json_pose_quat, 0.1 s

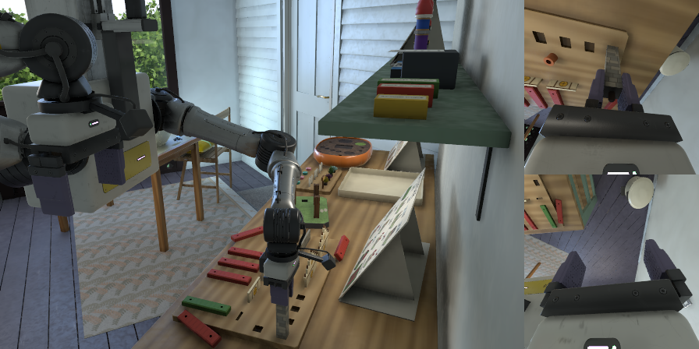R 312 -413 501, 0 0 -100, 0 -100 0, 94. L 488 -71 128, 0 0 -100, -9 -100 0, 23. Base. Camera 664 -821 690, -26 91 -34, 96 27 -2
{"right": {"position": [0.312, -0.413, 0.501], "rotation": [0.000, 1.000, 0.000, 0.000], "gripper": 0.094}, "left": {"position": [0.488, -0.071, 0.128], "rotation": [0.001, -0.999, 0.046, 0.002], "gripper": 0.023}, "base": [0.000, 0.000, 0.000]}

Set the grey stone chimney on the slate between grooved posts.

{"left": {"position": [0.488, -0.071, 0.131], "gripper": 0.000}}
